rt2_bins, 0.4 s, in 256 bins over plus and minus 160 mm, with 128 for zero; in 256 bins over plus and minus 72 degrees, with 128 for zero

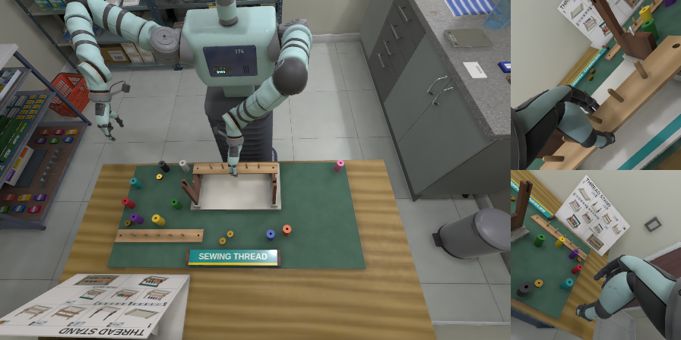R 330 -416 267, 0 0 -100, 98 -17 0, 34, tips 12 7 104, 12 71 105, 5 37 62. L 389 -5 96, 0 -1 -100, -100 1 0, 43, tips 13 -10 105, 18 -66 105, 3 -66 105. Base. Camera 841 132 913, -47 -6 -88, -2 100 -5

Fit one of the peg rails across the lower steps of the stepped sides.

0 128 128 128 128 128 128 148 128 128 128 128 128 128 128 128 128 128 128 122 128 128 128 165 128 128 128 128 128 128 129 128 129 128 128 128
